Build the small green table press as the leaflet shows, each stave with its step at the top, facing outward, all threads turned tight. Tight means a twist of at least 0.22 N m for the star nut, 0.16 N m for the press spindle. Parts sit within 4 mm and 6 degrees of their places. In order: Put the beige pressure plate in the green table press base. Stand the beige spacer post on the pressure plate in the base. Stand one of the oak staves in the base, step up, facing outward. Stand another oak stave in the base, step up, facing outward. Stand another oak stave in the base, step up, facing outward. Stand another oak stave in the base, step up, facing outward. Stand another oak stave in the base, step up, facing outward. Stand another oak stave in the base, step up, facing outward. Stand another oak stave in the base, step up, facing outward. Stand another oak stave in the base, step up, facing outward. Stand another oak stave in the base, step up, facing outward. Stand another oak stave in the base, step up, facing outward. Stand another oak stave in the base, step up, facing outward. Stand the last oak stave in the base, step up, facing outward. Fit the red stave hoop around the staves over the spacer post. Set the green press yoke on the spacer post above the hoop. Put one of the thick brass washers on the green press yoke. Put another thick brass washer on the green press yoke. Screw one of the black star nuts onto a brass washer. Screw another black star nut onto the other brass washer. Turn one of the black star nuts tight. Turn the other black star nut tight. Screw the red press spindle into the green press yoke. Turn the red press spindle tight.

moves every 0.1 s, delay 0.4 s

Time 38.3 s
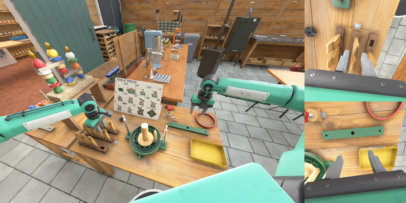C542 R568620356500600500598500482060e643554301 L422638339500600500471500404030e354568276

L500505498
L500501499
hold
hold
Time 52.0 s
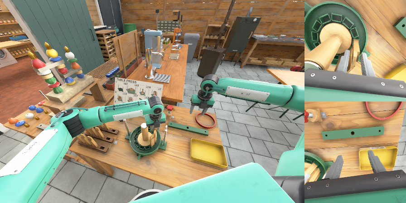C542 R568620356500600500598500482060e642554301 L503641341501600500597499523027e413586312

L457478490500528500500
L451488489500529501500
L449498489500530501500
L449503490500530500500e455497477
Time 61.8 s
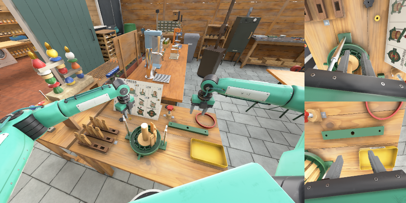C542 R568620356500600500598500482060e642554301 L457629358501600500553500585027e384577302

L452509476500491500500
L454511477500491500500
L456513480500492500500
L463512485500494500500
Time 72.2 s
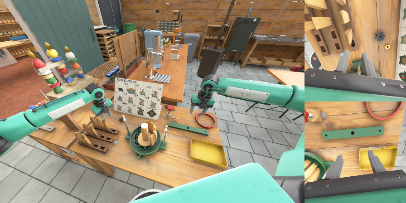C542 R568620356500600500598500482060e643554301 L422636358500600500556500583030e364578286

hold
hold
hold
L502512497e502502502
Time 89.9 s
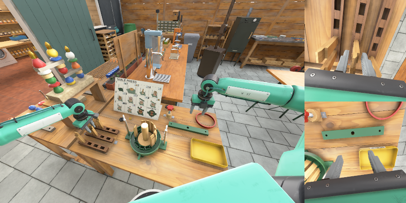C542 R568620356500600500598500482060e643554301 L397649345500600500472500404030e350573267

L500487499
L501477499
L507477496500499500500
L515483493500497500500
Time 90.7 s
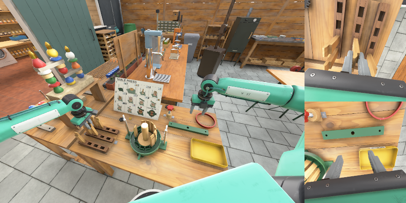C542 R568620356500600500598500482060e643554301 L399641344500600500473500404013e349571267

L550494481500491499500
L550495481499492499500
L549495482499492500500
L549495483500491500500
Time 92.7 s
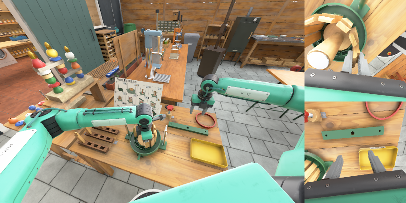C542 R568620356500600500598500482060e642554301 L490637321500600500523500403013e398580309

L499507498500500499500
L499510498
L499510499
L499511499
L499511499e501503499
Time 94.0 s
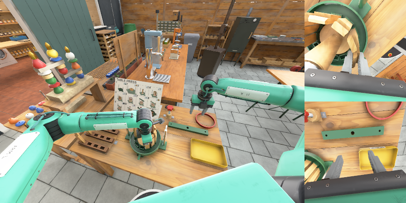C542 R568620356500600500598500482060e642554301 L490644321500600500523500403013e398584308

L500492498
L499480499
L497473499
L494474500
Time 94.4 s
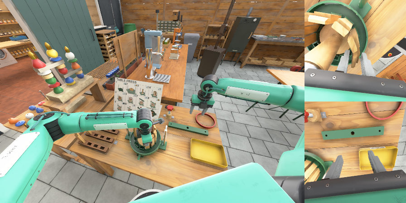C542 R568620356500600500598500482060e642554301 L490645321500600499523499403027e398584307

L483479502500503500500
L467484506500506500500
L454489509500507500500
L449492512500508500500
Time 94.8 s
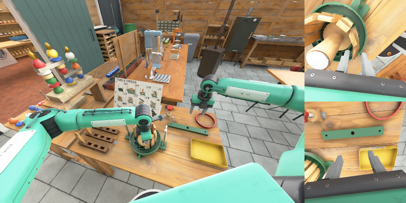C542 R568620356500600500598500482060e642554301 L489637321500600500523499403027e397581308

L448496515500509500500
L449499517500509500500e466492476
L450502520501508501500e470492477
L451504523501508501500e474495478
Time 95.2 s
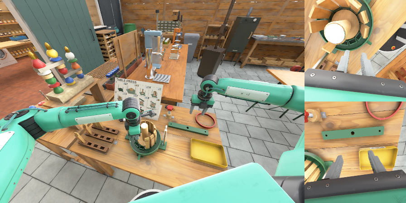C542 R568620356500600500598500482060e642554301 L474630324501600499515499401027e386576304

L452507525500509500503e480498481
L454508527500509500500e484499484
L454506527501508500500e487499486
L452504526501508501500e487498486
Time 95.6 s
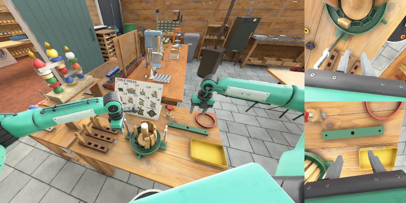C542 R568620356500600500598500482060e642554301 L453631333500600500502500400027e370572293

L451503524501509501500e489497488
L451502524501509500500e491497490
L452503523501508500500
L455505522501508500500
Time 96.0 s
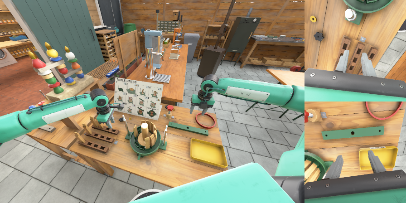C542 R568620356500600500598500482060e643554301 L433634345500600499489499401030e363572285

L463506519500506500500
L474504514500504501500
L485502507
L494500502
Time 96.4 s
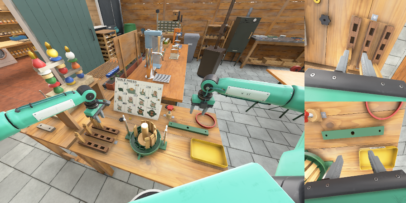C542 R568620356500600500598500482060e643554301 L412635355500600500476500403030e358570280

hold
hold
hold
L500512499
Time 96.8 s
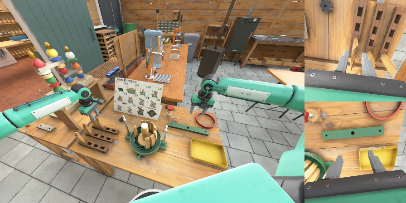C542 R568620356500600500598500482060e643554300 L402637361500600499471499404030e358571279

L500525499
L499528499500499500500
L499521500
L499512499e502503501
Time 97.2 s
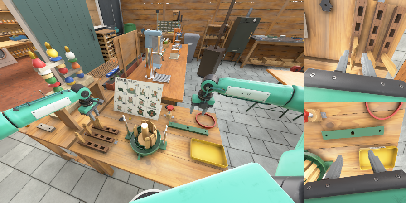C542 R568620356500600500598500482060e643554301 L402638361500600500471500404030e358571279

L500505499
hold
L500500499
L499500499501500499476
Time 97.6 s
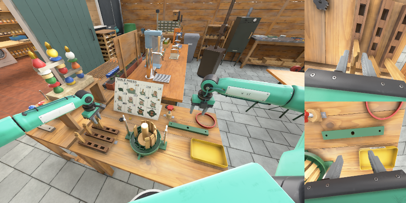C542 R568620356500600500598500482060e643554300 L402648361500600500472499404030e359576280

hold
L500499498500500500500
hold
L500496499
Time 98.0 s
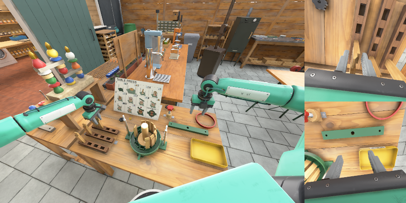C542 R568620356500600500598500482060e643554301 L402650361500600500472500404030e359576280

L500486499
L501476498
L506476495
L515481489
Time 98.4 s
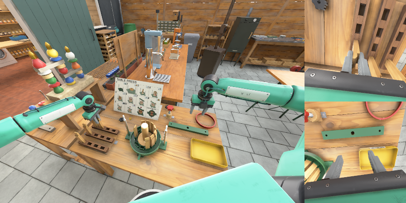C542 R568620356500600500598500482060e643554301 L402650361500600500472500404013e359576280

L528486481
L539488474
L545489471e504496506
L546489471
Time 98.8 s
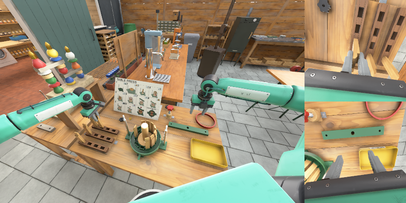C542 R568620356500600500598500482060e643554301 L404641360500600500472500404013e358573279

L547489471
L547490471
L548490472
L548490473
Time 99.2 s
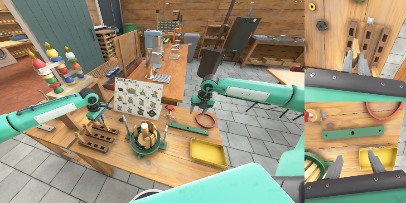C542 R568620356500600500598500482060e643554301 L421636349500600501472501404013e358572280

L548493474e523500523
L549498475e525501524
L549504476
L549509478
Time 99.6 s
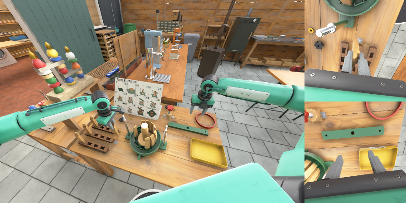C542 R568620356500600500598500482060e643554301 L442632338500600501472500404013e363571285

L548511481500501500500
L545510483
L534507488
L522505492
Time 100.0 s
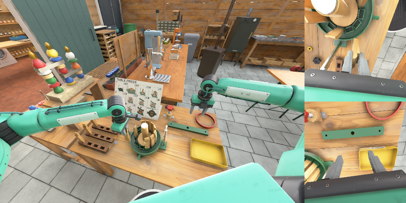C542 R568620356500600500598500482060e642554301 L463632328500600500472500404013e373572295

L510502496
L502500498500500499500
hold
hold
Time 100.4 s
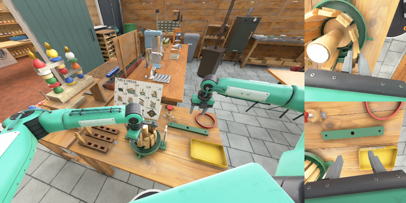C542 R568620356500600500598500482060e642554301 L480636322499600500471500404013e387577304

L499504499499500499500
L498508500
L498510500
L499510499
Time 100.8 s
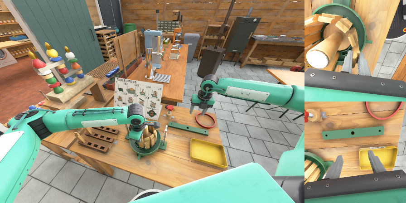C542 R568620356500600500598500482060e642554301 L482637321500600500471500404013e390578305

L500512499
L500512499
L499507499
L499502499
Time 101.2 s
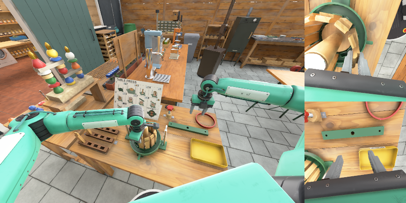C542 R568620356500600500598500482060e642554301 L481640321501600499471499404013e389580304

hold
hold
L499500499500500499514
hold
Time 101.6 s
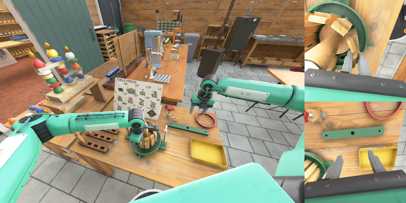C542 R568620356500600500598500482060e642554301 L481644321501600499471499404013e389583304

hold
hold
L500492498
L500479499
L497473500
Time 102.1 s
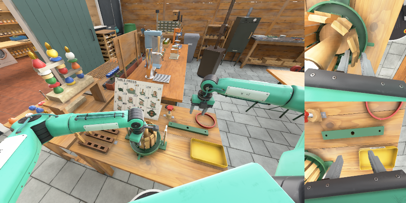C542 R568620356500600500598500482060e642554301 L481645322502600499471499404027e389583304

L492475500
L479482502e485484494
L463490506500500501500e471487485
L451495509
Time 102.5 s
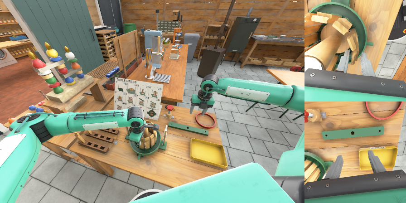C542 R568620356500600500598500482060e642554301 L481641322502600499471500404027e389581304

L446497510
L444498510
L445500510
L445501509
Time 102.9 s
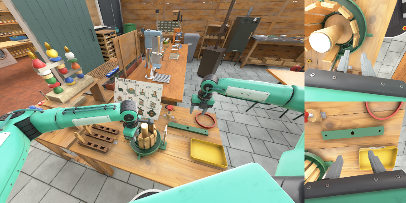C542 R568620356500600500598500482060e642554301 L472633323501600499471500404027e381575301

L444502508e470492467
L444503506501500501500
L444504505
L444506503500500500503
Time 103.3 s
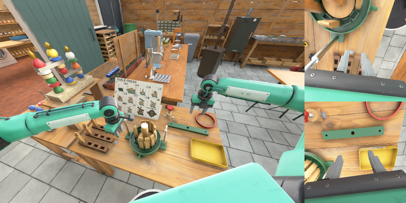C542 R568620356500600500598500482060e643554301 L449632328501600499471499404027e365573288

L444507500500500500500
L444506499
L444503500501500501500
L445501501e488493474
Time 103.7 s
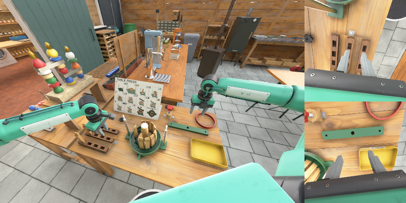C542 R568620356500600500598500482060e643554301 L426634332501600500471500404027e353570273

L448501502
L456501502
L468501501
L482500500
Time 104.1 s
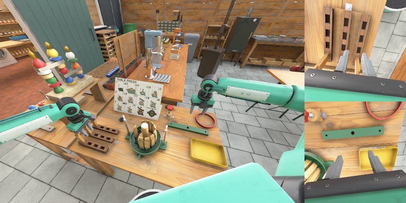C542 R568620356500600500598500482060e643554301 L401637332501600500471500404030e345570258

L493500500
hold
hold
hold
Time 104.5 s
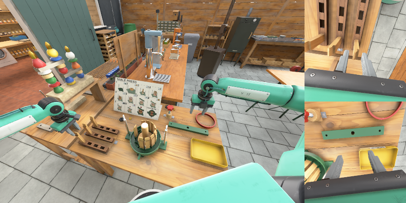C542 R569620356500600500598500482060e643554301 L383637333500600500471500404030e342568250

hold
L500512498
L501523498500499500500
L501526498
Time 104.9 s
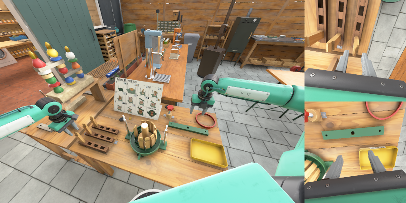C542 R568620356500600500598500482060e643554301 L381638333500600500471500404030e342568250

L500521499
L500513499
L500505499
hold
